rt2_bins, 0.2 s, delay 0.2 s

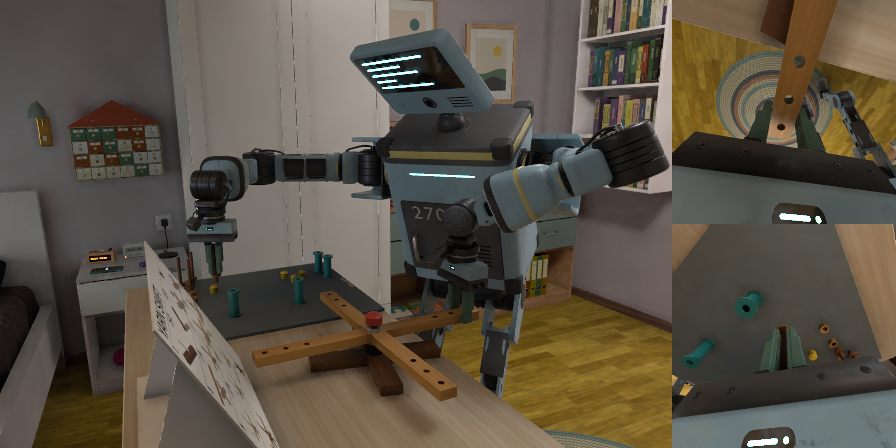R 525 -436 117, -1 -2 -100, 53 -85 1, 9. L 376 134 60, -1 0 -100, -56 -83 1, 31. Base. Camera 1341 469 482, -81 -54 -22, -55 84 -3

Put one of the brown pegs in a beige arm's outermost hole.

0 124 153 131 128 128 131 255 144 143 128 129 127 101 202 128 128 128
